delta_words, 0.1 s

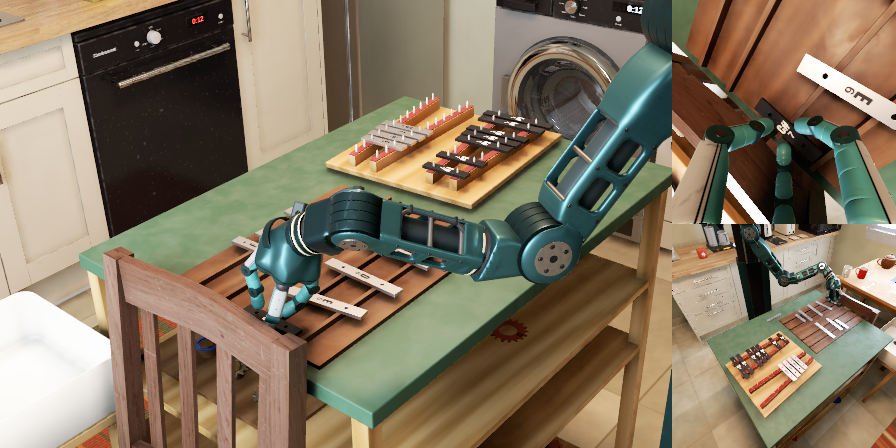R -129 760 1124, -31 93 20, 77 37 -53, 30, tips 0 -23 152, 20 12 153, -20 12 153. Base. Camera 802, -2 48 87, 100 5 0

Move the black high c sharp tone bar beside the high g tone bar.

R down 3 close 1t500500500i500500500m501500500 B500500500
